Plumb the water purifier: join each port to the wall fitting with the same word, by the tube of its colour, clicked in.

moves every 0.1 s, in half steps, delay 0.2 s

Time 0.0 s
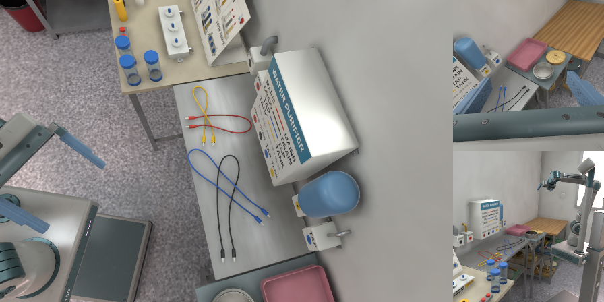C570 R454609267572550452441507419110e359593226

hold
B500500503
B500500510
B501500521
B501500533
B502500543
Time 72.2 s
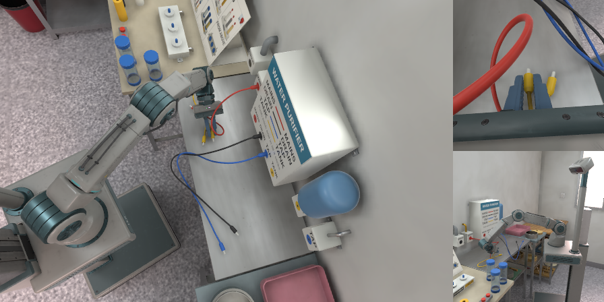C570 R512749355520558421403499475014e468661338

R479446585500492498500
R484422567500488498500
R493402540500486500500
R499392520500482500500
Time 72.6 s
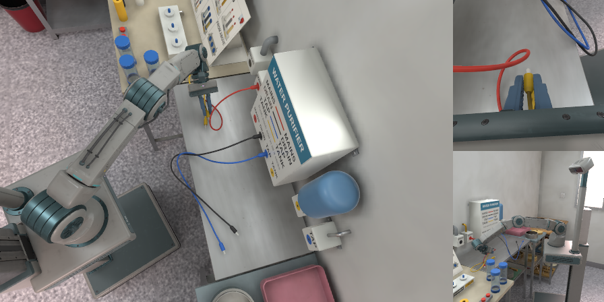C570 R507740374523558422404500472014e461670347

R502386506498480500500
R506390498498478500500
R517406477498472498500
R529428455498466498500
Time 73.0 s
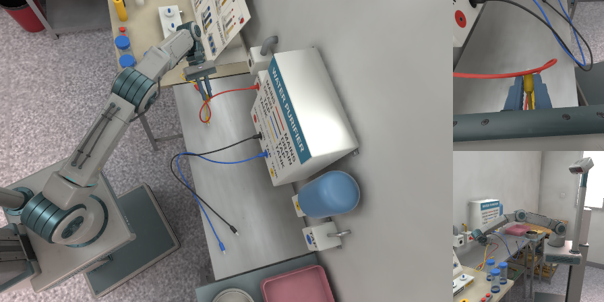C570 R506719378533558425409499460014e456658346

R536458437496464498500
R542484429496462498500
R544504425496462496500
R544510421496462496500
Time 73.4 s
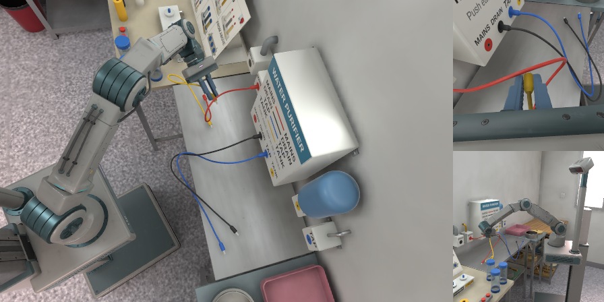C570 R512706369550556434421500439014e454636336

R541512419496462496500
R543512419496462496500
R544512421498462496500
R544514421498462496500
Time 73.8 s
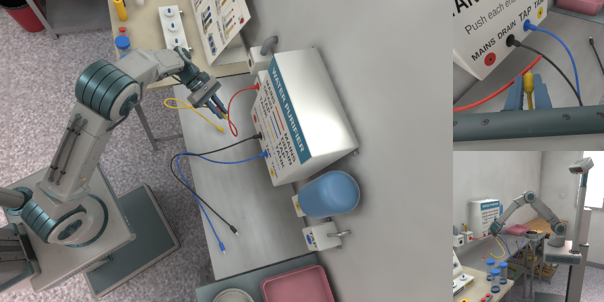C570 R521708352568552449440500420014e453622323

R542514421498462494500
R542514421498462494500
R540512421498462496500
R542512421498462496500
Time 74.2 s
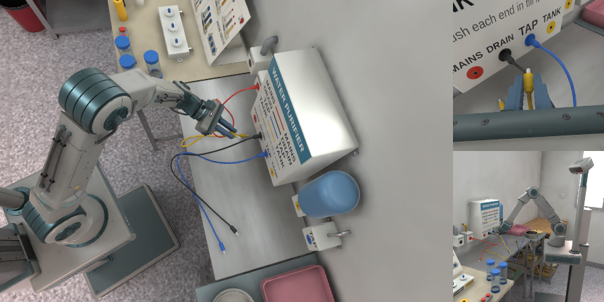C570 R530711336582548468464500407014e453613312

R540512421498462494500
R540514423500462494500
R540514423500462496500e545500417
R540512425500462496500e557506390
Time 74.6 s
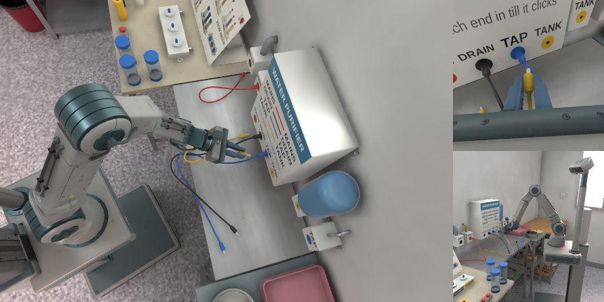C570 R538714320589545491490499401014e455609302

R542510439500464496500e554512382
R543508457502466496500e547518390
R539504479502472496500e535518413
R534498495500480496500e524516437
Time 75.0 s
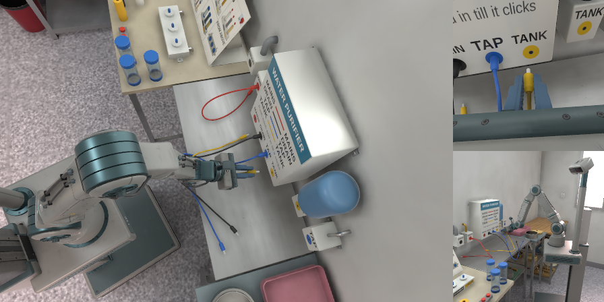C570 R547716306589543513515499401014e465610282

R520498503500488498500
hold
hold
hold
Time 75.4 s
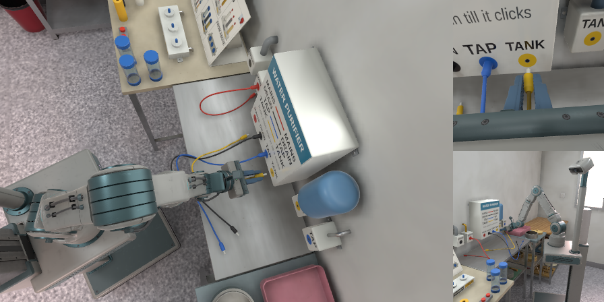C570 R552717304588542524527500404014e470613269

hold
hold
hold
hold
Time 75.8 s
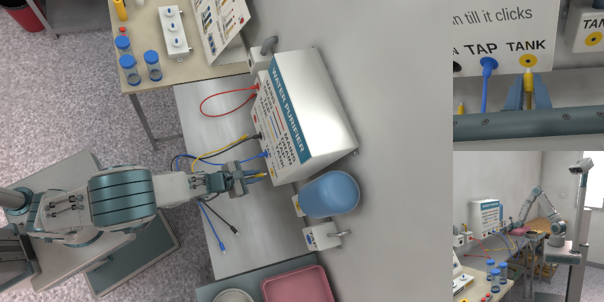C570 R552717305588541525527500404014e470613268

hold
hold
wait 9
R512500504
R522500507e514510492
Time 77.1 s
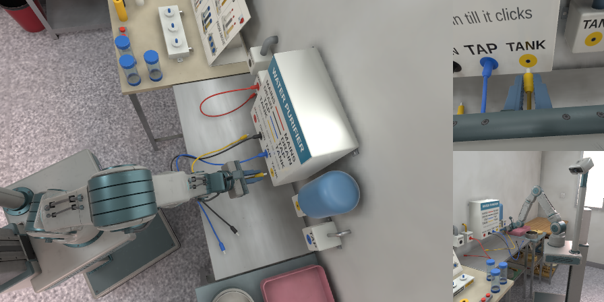C570 R552717305588541524527500404014e470613268

R526500507e516512486
R522500503e513512484
R522498505e512512486
R522500505e512514488
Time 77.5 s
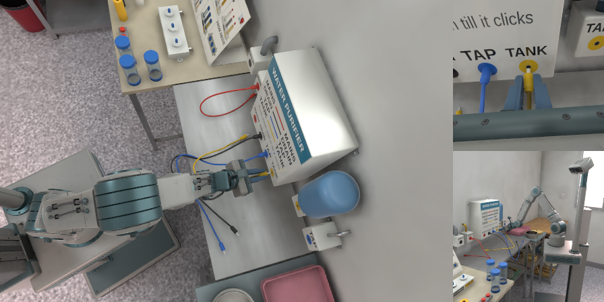C570 R556717306588541524527500404014e472615267

R528498507502500498500e513516484
R532496507e515518480
R530496507e514514486
R522496505e510508492
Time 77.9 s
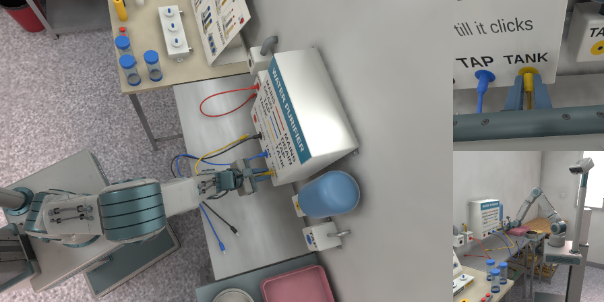C570 R559717307588542524527500404014e474617264

R510496502e506506492
R500498500e502504488
R498498500e502504490
Re502502494
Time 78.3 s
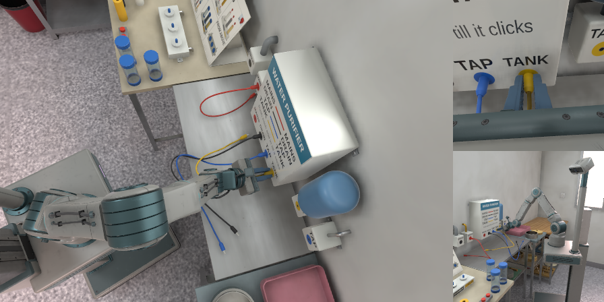C570 R560717307587542524527500404014e475618262

hold
hold
R498498500500500500519
hold
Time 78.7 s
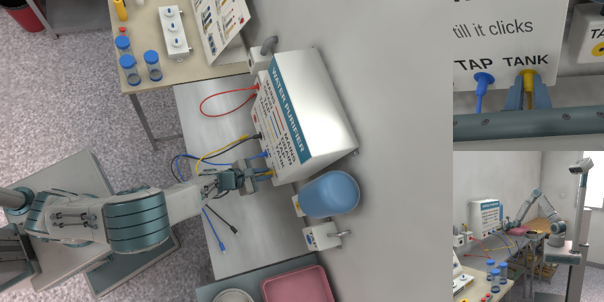C570 R560717307588541524527500404014e476618260

hold
hold
R492492496
R478478493e481484481
R458466499e467472483
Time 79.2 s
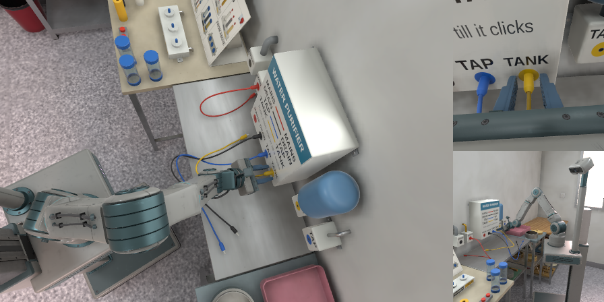C570 R560717307588541524527500404033e475618260

R440464514498500502500e456462503
R435478544498500506500e461464533
R440502574498502508500e484482557
R449522596498502510500e504502570
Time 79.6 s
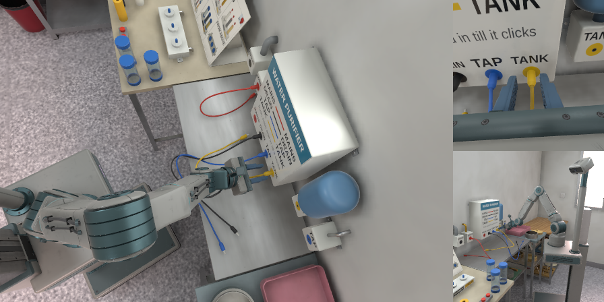C570 R553711307588541524527500404033e469613259

R455530603496504512500e512510572
R453530604496504512500e512514574
R453530604496502512500
R457536601498502510500
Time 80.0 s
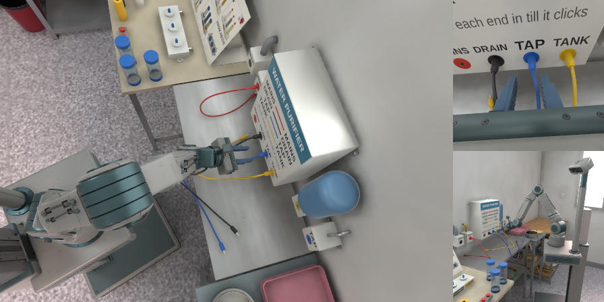C570 R542714324585548522525500403033e468611271

R465546597498502510500
R484566581498502508500
R510586558498502506500
R531596533
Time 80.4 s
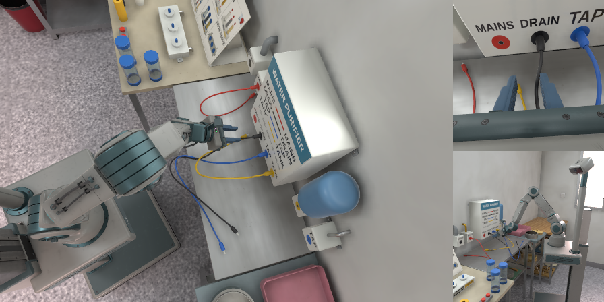C570 R533721345582554519523500403033e472617286

R541590517
R536572507
R526552503
R516530502
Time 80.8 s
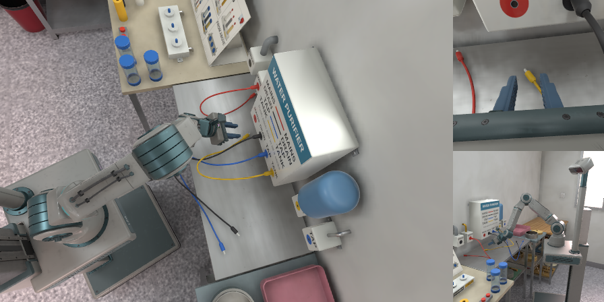C570 R538739354580557518522499402033e483633295

hold
R502500500
hold
hold
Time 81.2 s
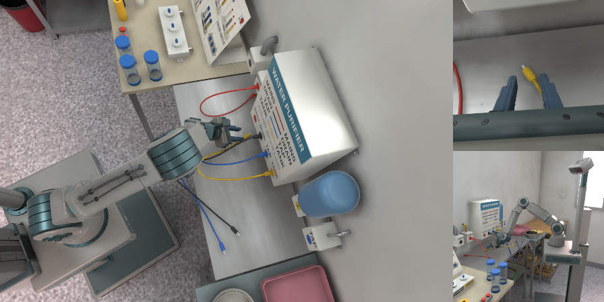C570 R541747354580557518522500402033e487640297

hold
R516508504500494502500
R532518505500488502500
R538526505500486500500
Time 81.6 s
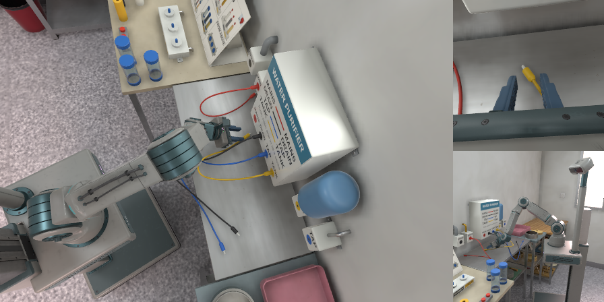C570 R541747354580556518522500403033e487640297

R530526505500488500500
R520526505500492500500
R514526502
R506518502
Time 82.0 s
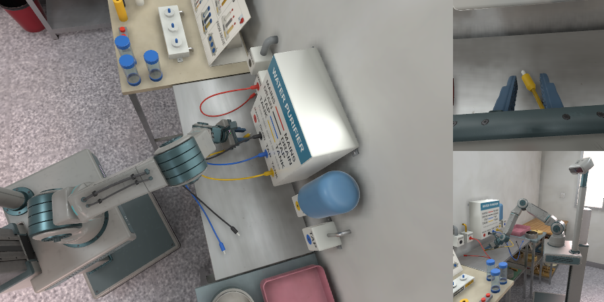C570 R548751355578557525530500405033e490644294

hold
hold
hold
R500500502502500500467
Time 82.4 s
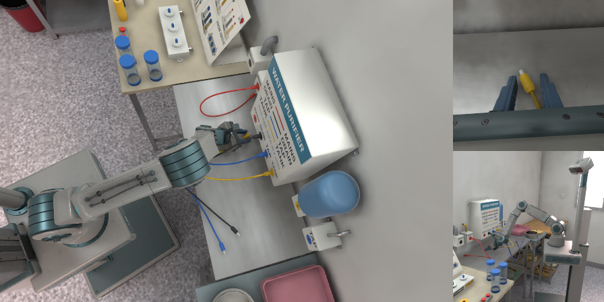C570 R550755356578557526532500405033e492648294

hold
hold
hold
hold
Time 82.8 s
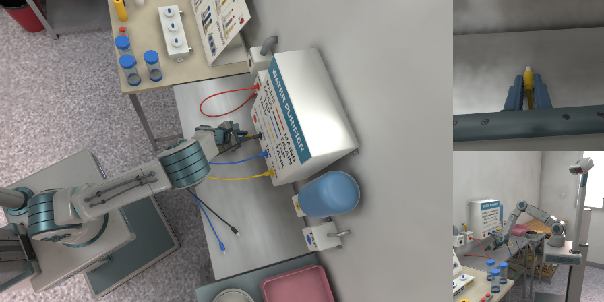C570 R550755356578557526532501405014e492648294

hold
R492480498
R480464495
R451460484
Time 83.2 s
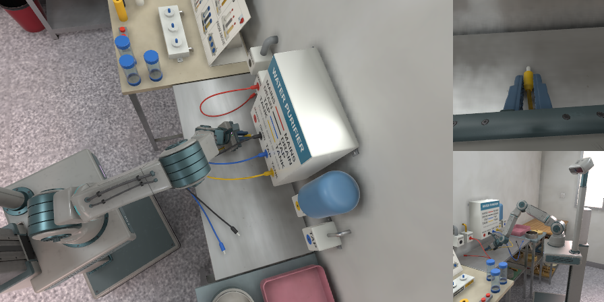C570 R550755356578557526532501405014e492648294

R423468474
R411458471
R417440473
R439418480
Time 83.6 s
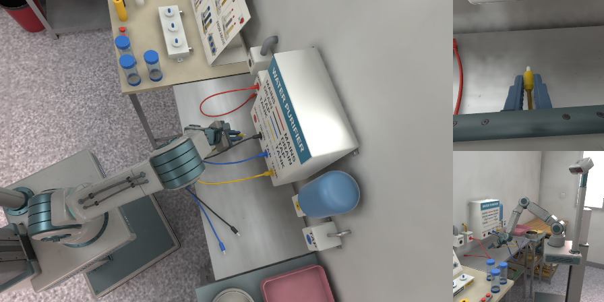C570 R538747353578557527532501405014e489640292

R460400487
R472390493
R476388493
R482388487
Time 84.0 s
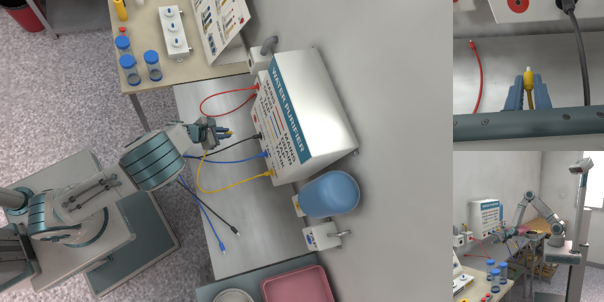C570 R526730349578557527532501405014e478624288

R491394476
R514422448500500498500
R540456423500500496500
R557486404502502494500
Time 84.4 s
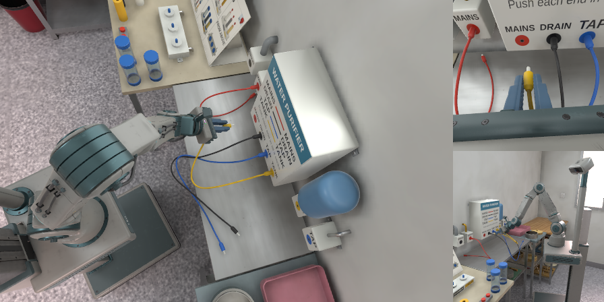C570 R523708345578557527532501405014e459606282

R561498402502502494500
R561504402502502494500
R563504402502502494500
R563504402502502494500
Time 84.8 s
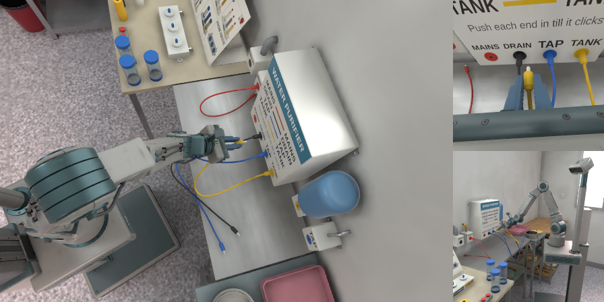C570 R534704326580553526531500405014e454602271

R561504402502502494500
R561504402500502494500
R561504402500500494500e519528415
R561504404502500494500e519538401
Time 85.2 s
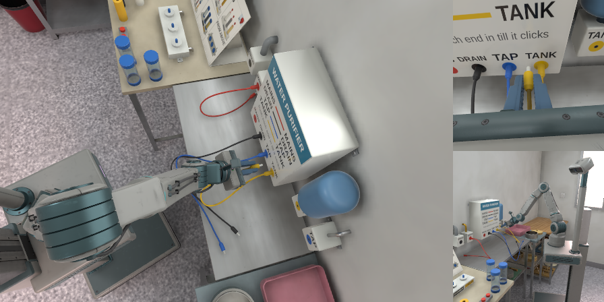C570 R547705306583550526530500405014e458605258

R561504402502502494500e517544397
R559508410502502494500e513544414
R556512422
R550528444502500496500
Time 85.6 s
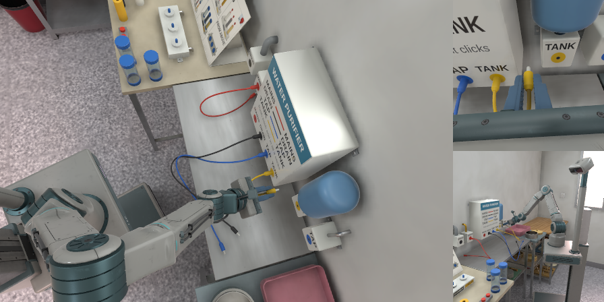C570 R559706286585546525529499404014e462612240

R545540465
R536546485500502498500
R524540499
R512522504
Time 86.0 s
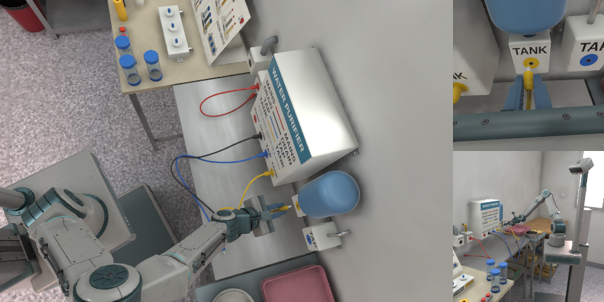C570 R569713276586544526529500404014e467622228

R504508500
hold
hold
hold
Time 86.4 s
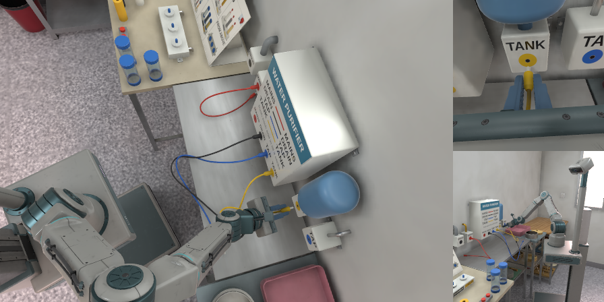C570 R572717276586544525528500404014e472627228

hold
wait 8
R502500502
R510500504500500502500
R518500507
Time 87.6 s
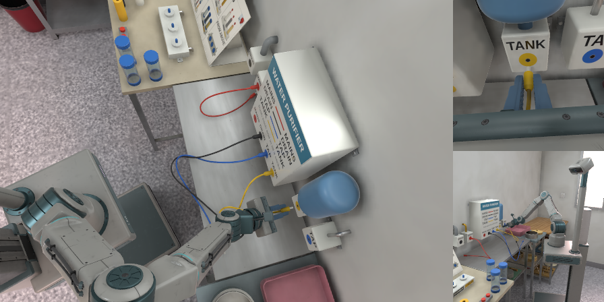C570 R572717276586544525528500404014e471627227

R522500507500500502500
R520500505
R520500505
R522498505
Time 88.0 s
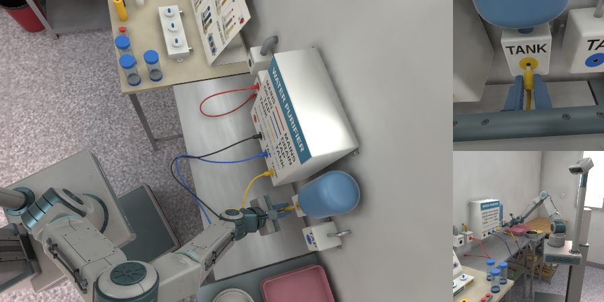C570 R575717277586545525528500404014e473628229

R526498509
R532498509
R528498509
R524498507
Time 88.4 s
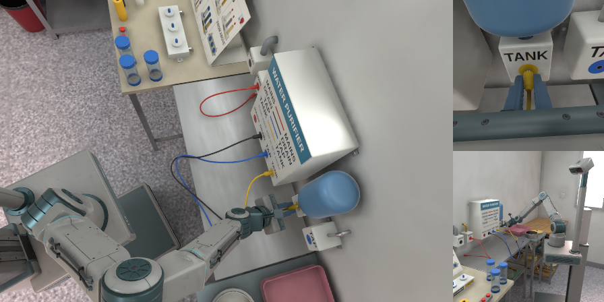C570 R578717278585546525528500404014e475629230

R508498504
R498496500
R496496500
R496496500500500498500
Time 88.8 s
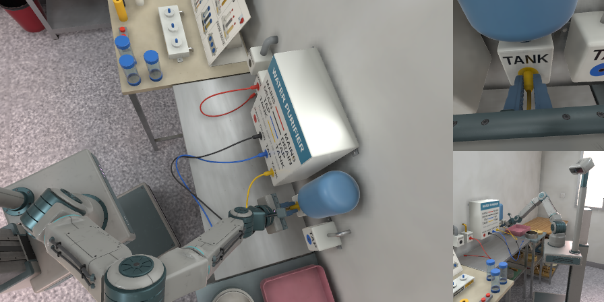C570 R580717278585546525528500404014e476629231

hold
hold
hold
R498496500500498500510
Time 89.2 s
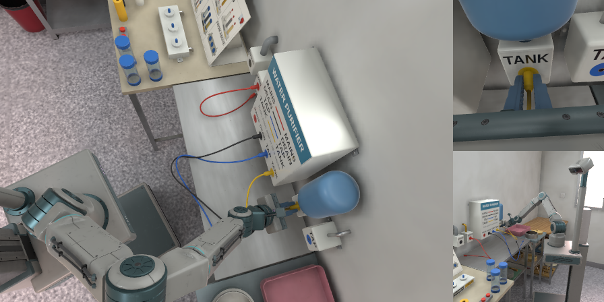C570 R580717278586546524527500404014e476629231

R498496500500500500508
hold
hold
R496498500
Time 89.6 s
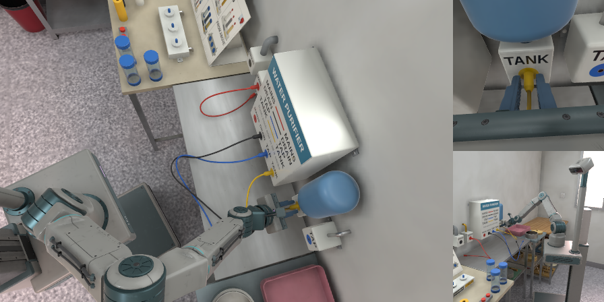C570 R579717278586546524527500404022e475629231

R484488496
R470474495
R452460501500498500500e458454505
R441454518e453444517
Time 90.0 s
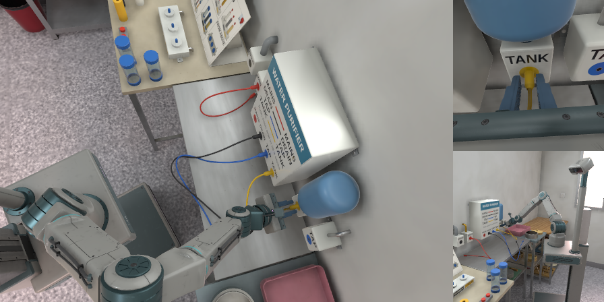C570 R577715278586546524527500404022e474628231

R437464548500498502500e463446537
R442478576500498504500e480454557
R449488594498496504500
R449490600498496504500
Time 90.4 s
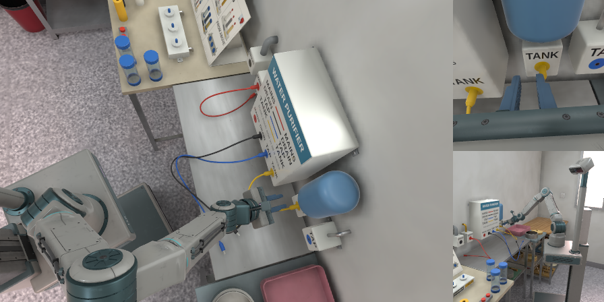C570 R566707284585546525529500404022e466618234

R449490600
R449490602500498504500
R449494602498496504500
R449500600498496504500
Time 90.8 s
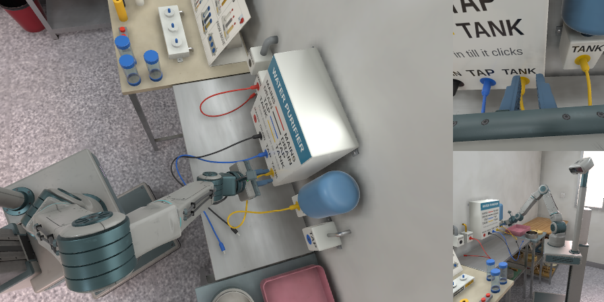C570 R555705304583548527530500405022e464611248

R449508598498496504500
R449516598
R451526598500498504500
R451536596500496504500
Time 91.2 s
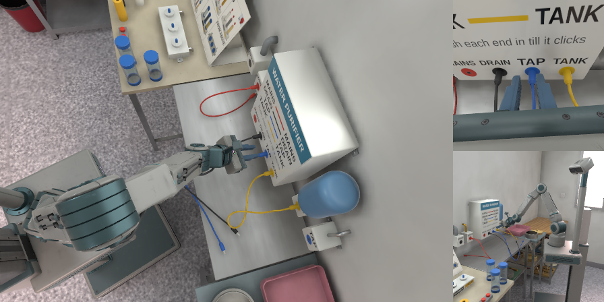C570 R545706324581551528533500406022e463608262

R453544592498496504500
R455550589498496504500
R455552589
R455554587500498504500
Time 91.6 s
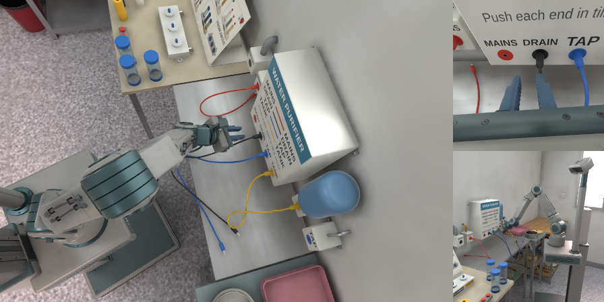C570 R535714343579553529535500406022e469612274

R455554587500498504500
R455554585498496504500
R457558583
R460562579500496502500
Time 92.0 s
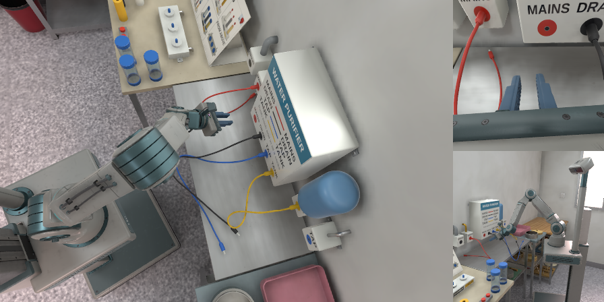C570 R526725361578555530536500407022e476621288

R470574563
R481578545500496502500
R493568524
R500548510
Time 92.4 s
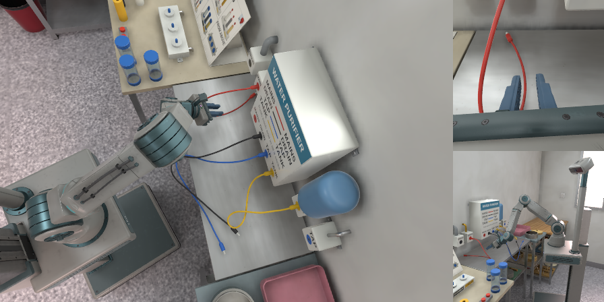C570 R519739376576557532538500408022e481634303

R502526500
hold
hold
hold
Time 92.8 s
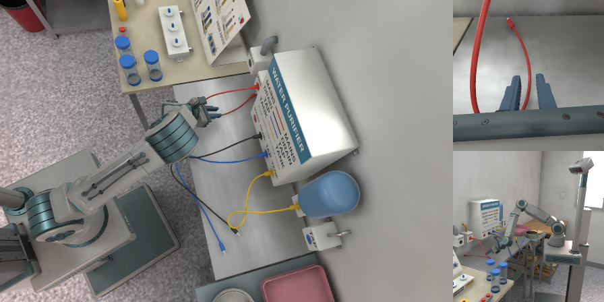C570 R519747378575557532539500408022e484644308

R510512506
R520524509
R524530511
R520530507
R514526506
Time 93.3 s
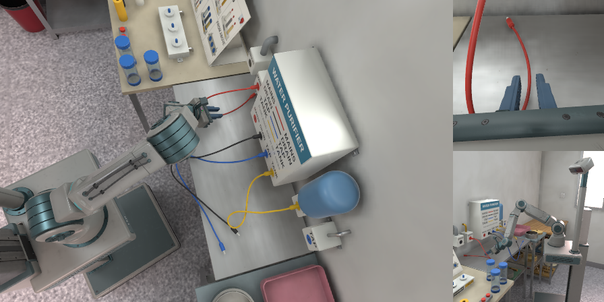C570 R521749379575557532539500408022e486646308

R508526504
R504516502
hold
hold
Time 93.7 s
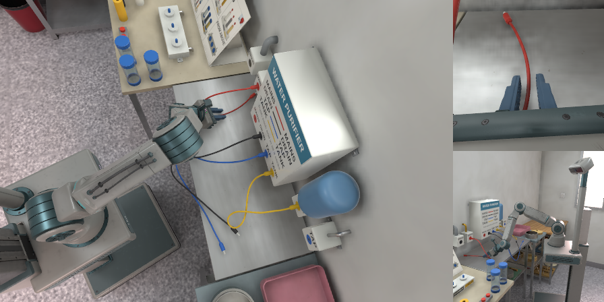C570 R524755381575557532539500408022e487651310

R500504500498500500479
hold
hold
hold
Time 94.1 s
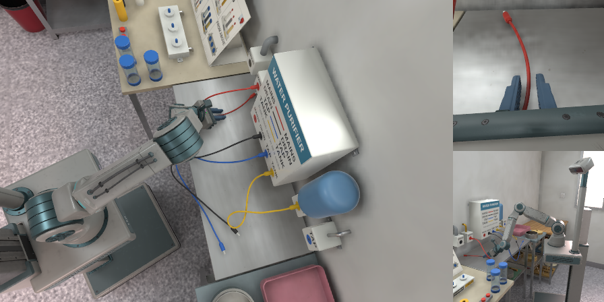C570 R524755380576557532539499408011e487652310

hold
R498504504
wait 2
R492490502502506502500
R486476498502514502500
R480466493500524500500
